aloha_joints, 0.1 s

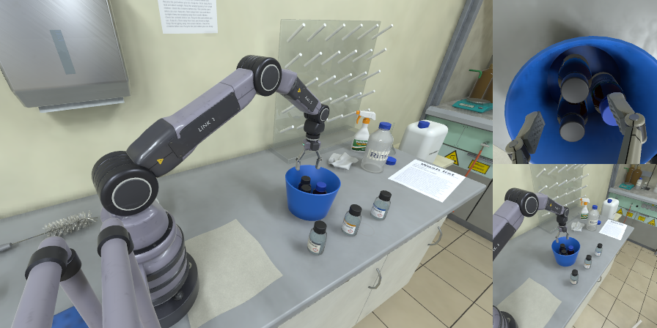R joints -10 60 65 0 55 -58, 564 97 161, 0 0 -100, 93 -37 0, 62. Camera 24 -421 591, 42 75 -51, 87 -49 0
[-0.170, 1.043, 1.139, 0.002, 0.962, -1.020, 0.67]

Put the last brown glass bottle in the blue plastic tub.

[-0.170, 0.920, 1.207, 0.002, 1.018, -1.019, 0.67]
